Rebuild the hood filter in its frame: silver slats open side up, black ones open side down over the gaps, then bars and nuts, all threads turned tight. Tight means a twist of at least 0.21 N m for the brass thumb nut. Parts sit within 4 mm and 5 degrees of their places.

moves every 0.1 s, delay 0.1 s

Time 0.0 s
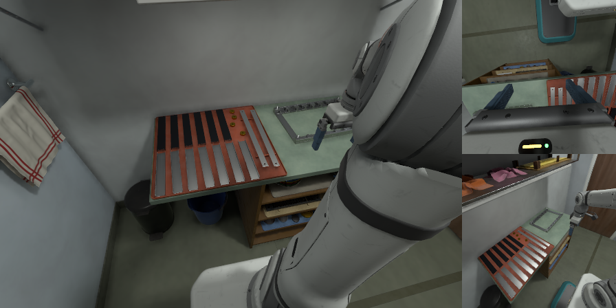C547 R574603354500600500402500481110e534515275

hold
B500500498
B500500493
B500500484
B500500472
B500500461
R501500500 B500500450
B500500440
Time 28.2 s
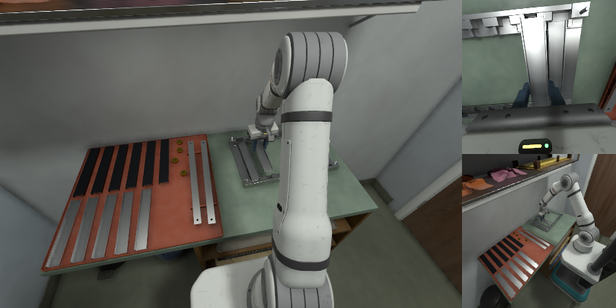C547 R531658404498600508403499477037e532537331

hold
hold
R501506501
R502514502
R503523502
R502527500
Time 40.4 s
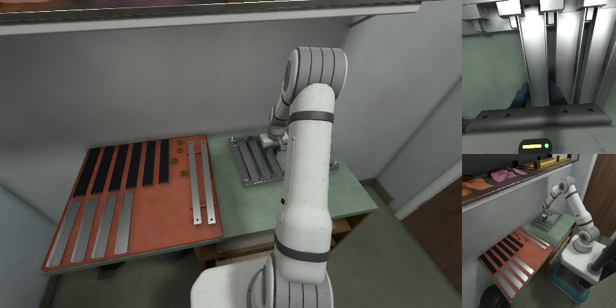C547 R544672408498600508403500477042e539545340

R489473495
R477468488
R463471481499500500500
R455480476
R450490474
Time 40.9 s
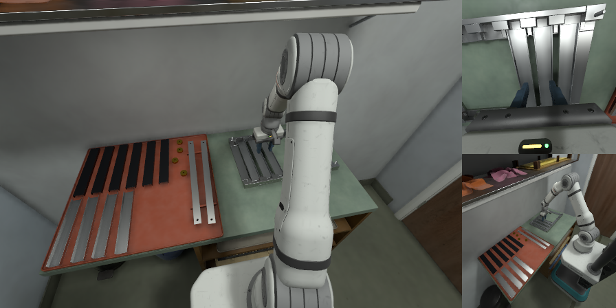C547 R534659403498600508403500477042e534537332

R448495473499500500503
R448497473
R448499473499500500500
R448500473
R448500472498500501500
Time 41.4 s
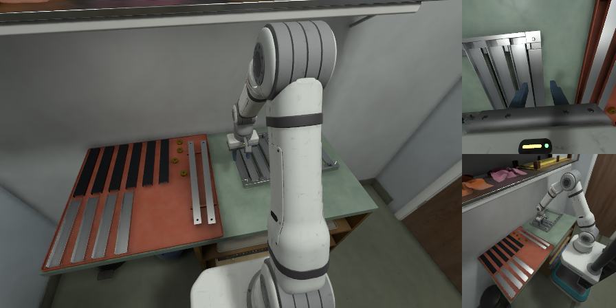C547 R508657389499600507403500477045e522531323

R448500472
R448499473499500500500
R448500473499500500500
R448500473498500500503
R449500473
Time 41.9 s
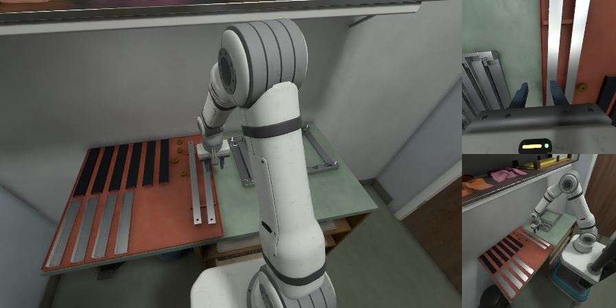C547 R482657375499600505403500477045e510529316

R448500473
R448500473499500500500
R448500473
R448500473498500501500
R448500472
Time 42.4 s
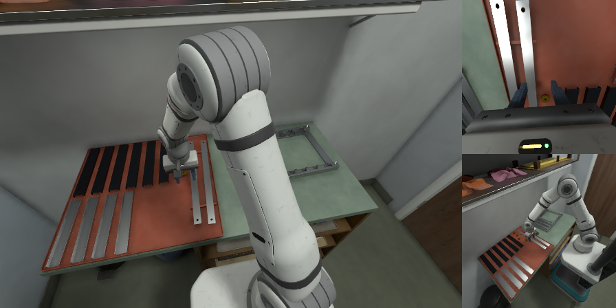C547 R456658361500600503403500477048e498531311

R449500472
R448500473499500500500
R448501473
R448503473499500500500
R450505474
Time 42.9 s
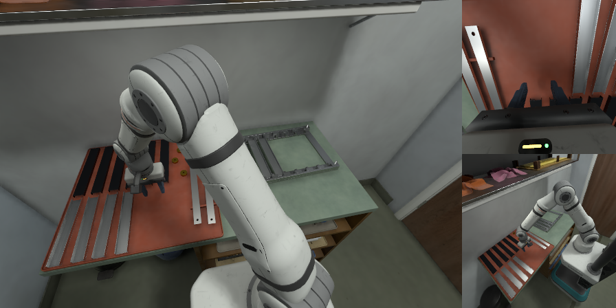C547 R430658347500600502403500478048e485534306

R452506475499500501500
R462506480
R472504486499500500500
R484503492
R490502495
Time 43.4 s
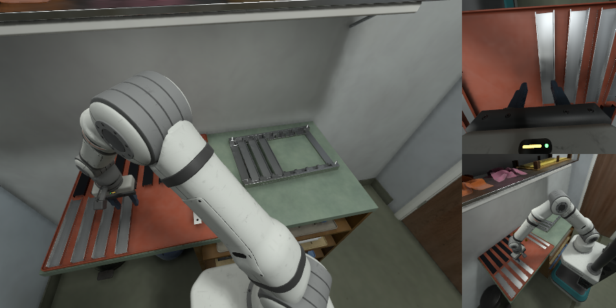C547 R410660337500600500403500478048e473541303

R495501497500500501500
R497500498
hold
hold
hold
R499503496
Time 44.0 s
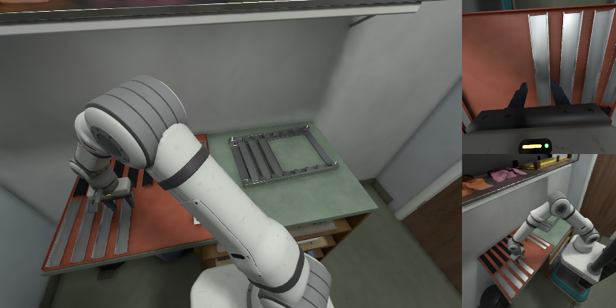C547 R408661336499600500403499478048e471542302

R497508491
R496517487
R497523488
R499524493
R500519497
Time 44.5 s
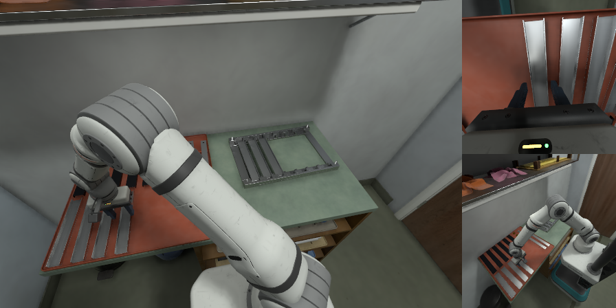C547 R407668331500600500403500478048e468544301

R500513499
R500508500
R500504500
hold
hold
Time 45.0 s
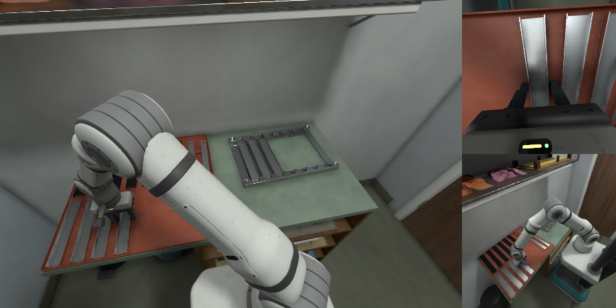C547 R407673331499600500403499478048e465548302

R500500500500500500460
R500500500500500500460
R500500500500500500460
R500500500500500500460
R500500500500500500462
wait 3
R500491500
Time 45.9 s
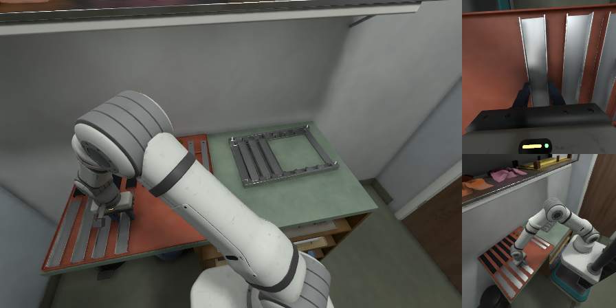C547 R407674331499600500403499478037e465548302

R502481501
R509468505
R519461510
R533465518
R545474523
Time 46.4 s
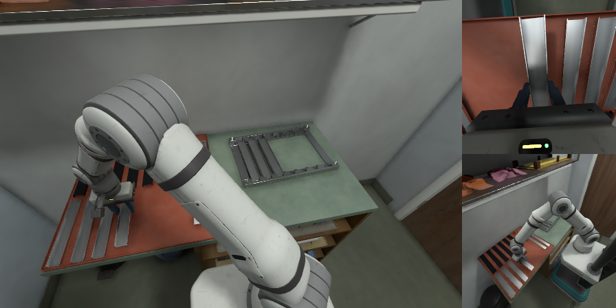C547 R414659335499600500403499478037e475538301

R551485527501500500500
R552491527
R553496527
R553498528501500499500
R553500529
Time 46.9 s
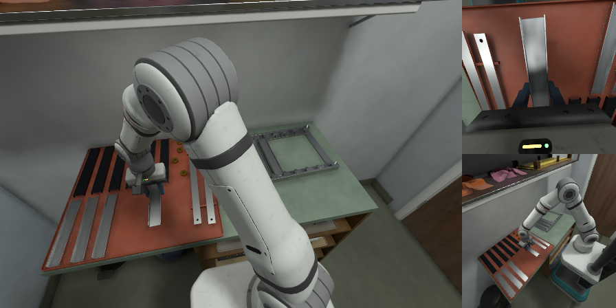C547 R437655347498600501403499477037e488532304

R553500528501500500500
R553500528501500500500
R553499528502500500500
R553499528
R553500528
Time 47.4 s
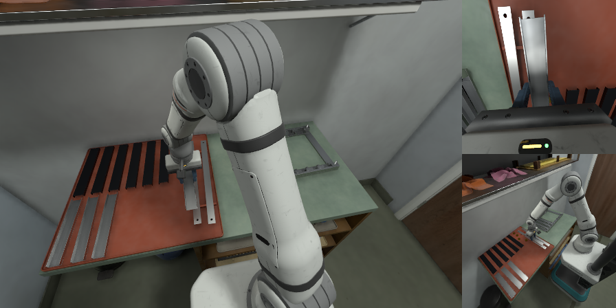C547 R464655361498600503403499477037e501528308

R553500529501500499500
R552500529
R553499529502500500500
R553499529
R553499528
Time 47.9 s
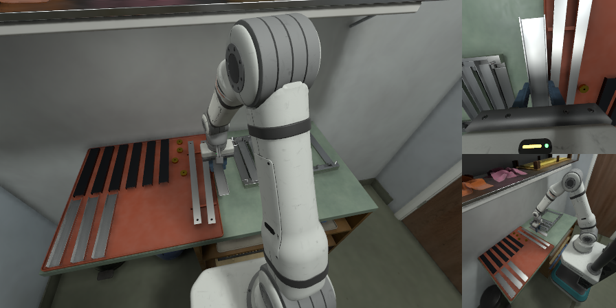C547 R491655376498600505403499477037e513527314

R553500528501500499500
R553500528
R553500529501500500500
R553500529501500500500
R553500529502500500500
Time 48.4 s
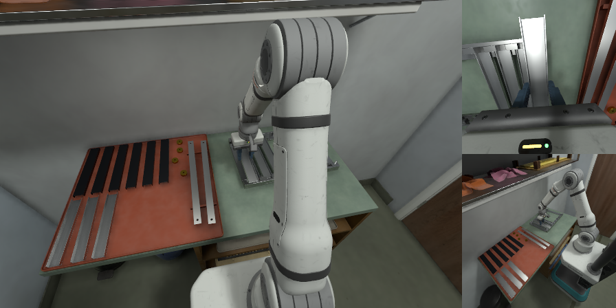C547 R517655390497600506403499477037e525530321

R552500528
R552501528
R552503528
R550505527501500499500
R541505521
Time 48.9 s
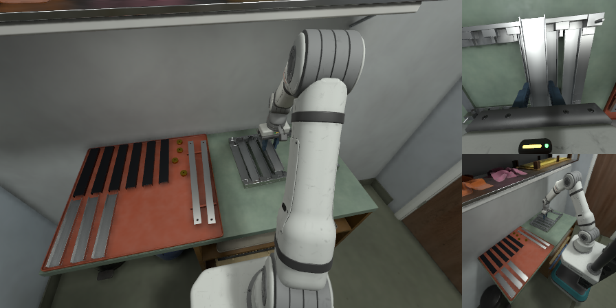C547 R543656404497600507403499477037e537535329

R530504515
R518503510
R511502506
R506501503
R503500501
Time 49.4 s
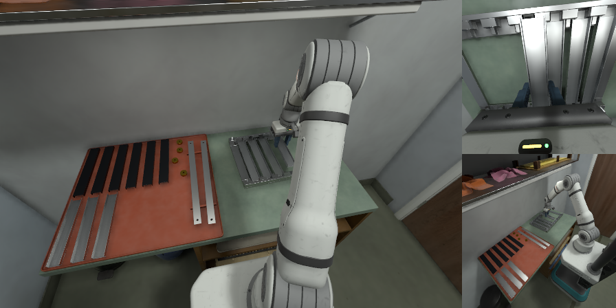C547 R555658410498600508403500477037e543540334

hold
R500499500
R500499500
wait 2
R501506501
R502513502
R503523502
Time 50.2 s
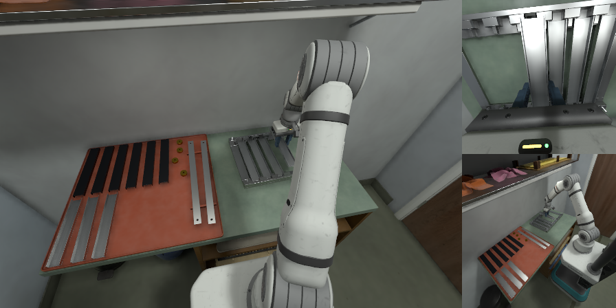C547 R556659411498600508403500477037e544541335

R503527500
R502525498
R501519498
R500513499
R500509499
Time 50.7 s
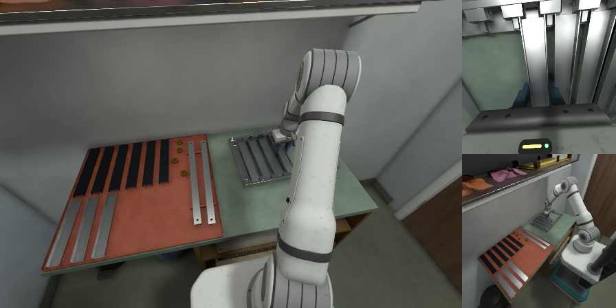C547 R557670411498600508403500477037e546547341

hold
R500503500
hold
hold
R500501500501500500510
R500501500501500500505
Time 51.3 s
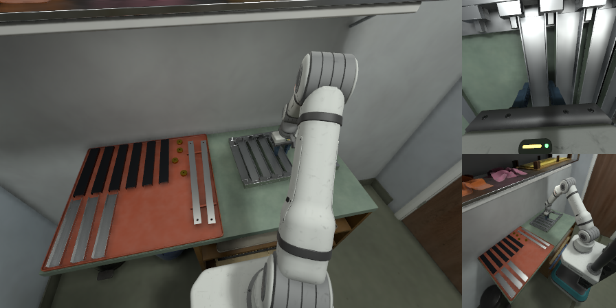C547 R557672411498600507403500477037e546548342

hold
hold
R500495500
R500486500
R493476497
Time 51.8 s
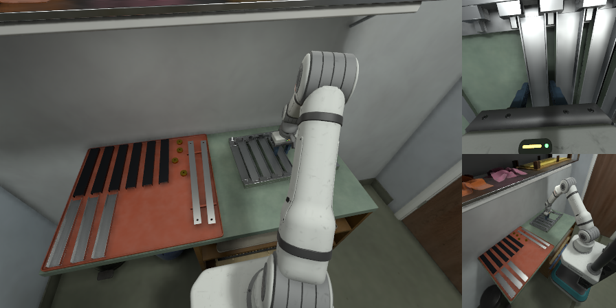C547 R557672411498600508403500477042e546548342

R482468492
R468469485
R456476479
R449486475499500500500
R446493475
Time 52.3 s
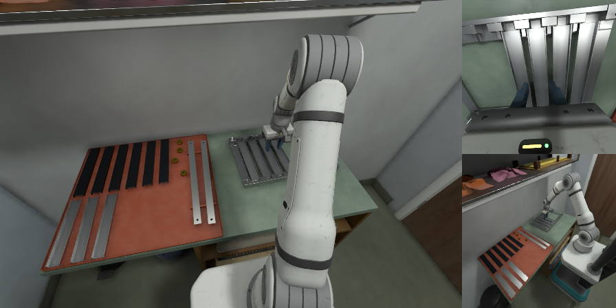C547 R543659404498600508403500477042e539538333

R446497475499500501503
R446499475499500501500
R446499474499501500500
R446500474499501500500
R446500474
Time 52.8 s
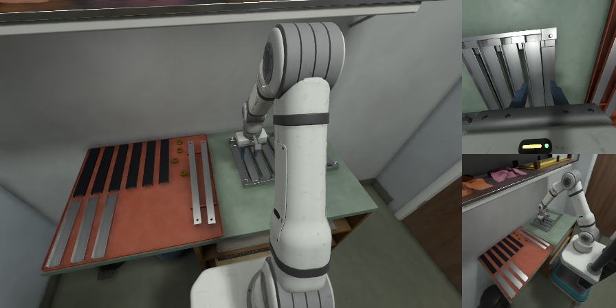C547 R516657391499600507402500478045e526532324

R447500475499500501500
R446499475498500500500
R446499475
R446500474
R447500474499501501500
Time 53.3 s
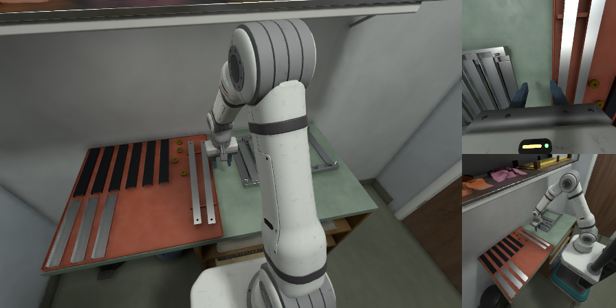C547 R486657377499600505402500478045e511530317

R446500474
R446500475
R446500475499500500503
R446500475498500500500
R446500475
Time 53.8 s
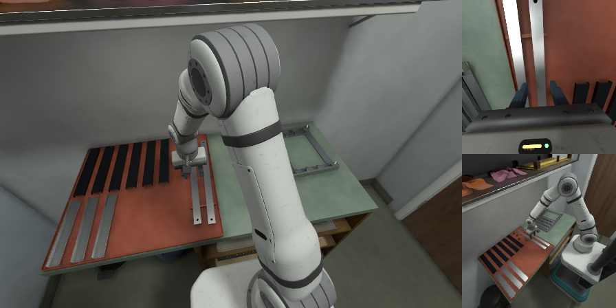C547 R462657366499600504402500479045e501530313

R446500474
R446500474499501501500
R446500475
R446500475
R447500475499500500500
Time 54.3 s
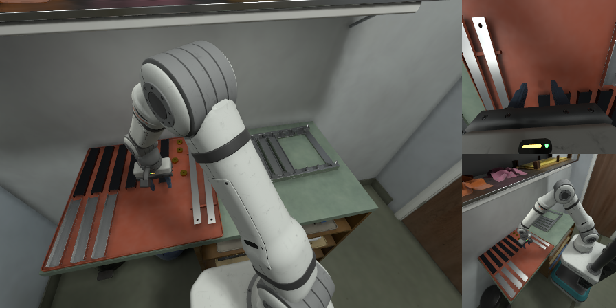C547 R432657351499600502402500480048e485535307

R447500474
R446502475499500500500
R446504475
R447505475499501501500
R454506478
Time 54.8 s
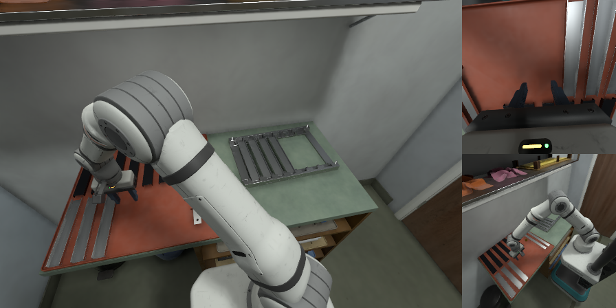C547 R408659340500600501402500481048e473541304

R464505483
R476504489
R486503493
R493502496
R496501498
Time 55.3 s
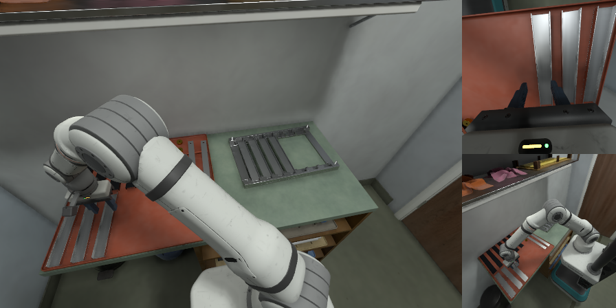C547 R394661333499600500402499481048e464548301

R497500499
hold
hold
hold
R499503496
R497508491
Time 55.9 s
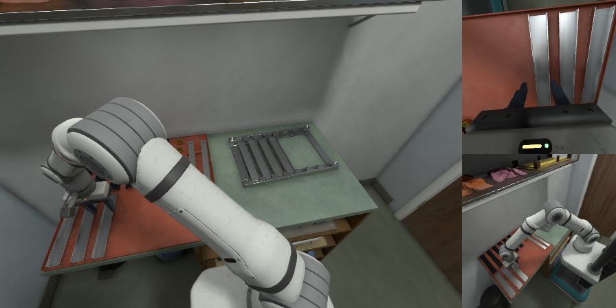C547 R393661333499600500402499481048e463549301

R496517487
R497523489
R498524493
R499519497
R500513499
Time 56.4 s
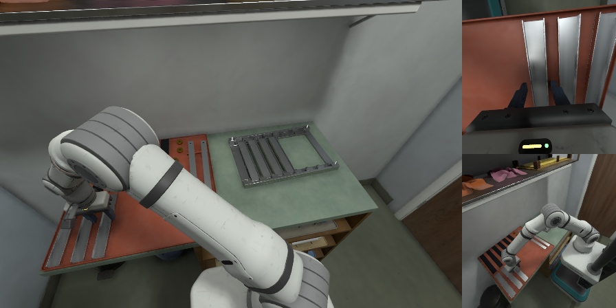C547 R391670328499600500402499481048e458554300

R501508500
R500504500
hold
R500500500
R500500500499500500460
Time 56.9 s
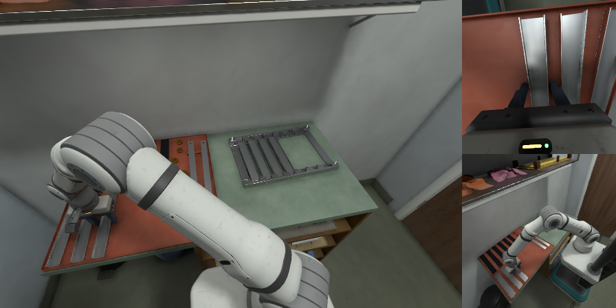C547 R391673328499600500402499481048e458555300

R500500500499500500460
R500500500500500500460
R500500500500500500460
R500499500500500500462
hold
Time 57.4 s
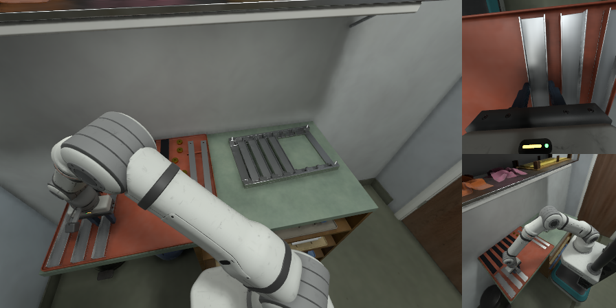C547 R391674328499600500402499481038e457555301

hold
hold
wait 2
R501491500
R502481501
R510467505
